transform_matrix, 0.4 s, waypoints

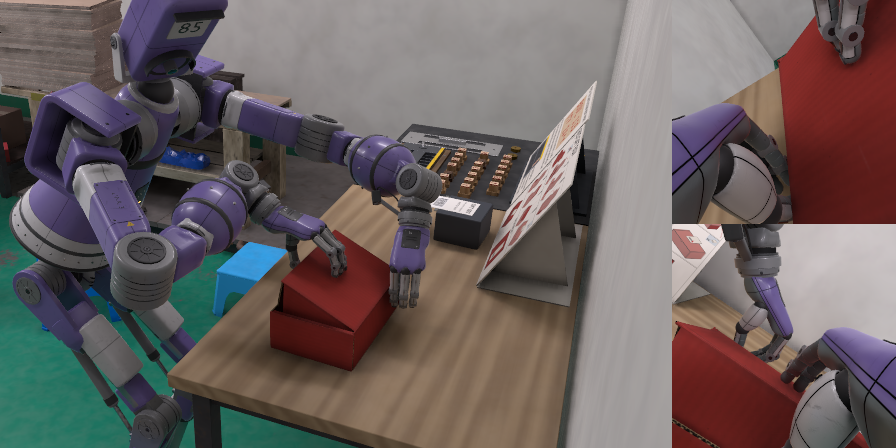R 488 -100 109, 35 -2 -94, 93 -7 35, 75, tips 15 2 124, 21 93 126, 4 92 125, -13 91 122. L 635 -59 54, 0 0 -100, -14 99 0, 11, tips 17 -33 125, 21 -59 126, 4 -60 125, -12 -60 122. Base. Camera 853 -1213 764, -26 86 -43, 95 31 4
right matrix: 0.074 0.933 0.353 0.488 0.997 -0.071 -0.022 -0.100 0.005 0.353 -0.936 0.109; gripper: 0.075; thumb: 0.015 0.002 0.124; index: 0.021 0.093 0.126; middle: 0.004 0.092 0.125; ring: -0.013 0.091 0.122
left matrix: -0.990 -0.138 -0.004 0.635 -0.138 0.990 -0.002 -0.059 0.004 -0.001 -1.000 0.054; gripper: 0.011; thumb: 0.017 -0.033 0.125; index: 0.021 -0.059 0.126; middle: 0.004 -0.060 0.125; ring: -0.012 -0.060 0.122
base: 0.000 0.000 0.000

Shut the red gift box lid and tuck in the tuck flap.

right matrix: 0.075 0.993 0.097 0.476 0.997 -0.074 -0.007 -0.099 0.000 0.097 -0.995 0.098; gripper: 0.082; thumb: 0.016 0.000 0.124; index: 0.021 0.097 0.125; middle: 0.004 0.096 0.125; ring: -0.013 0.094 0.122
left matrix: -0.990 -0.140 -0.002 0.635 -0.140 0.990 -0.002 -0.059 0.002 -0.002 -1.000 0.054; gripper: 0.010; thumb: 0.017 -0.034 0.124; middle: 0.004 -0.059 0.126; ring: -0.012 -0.061 0.122
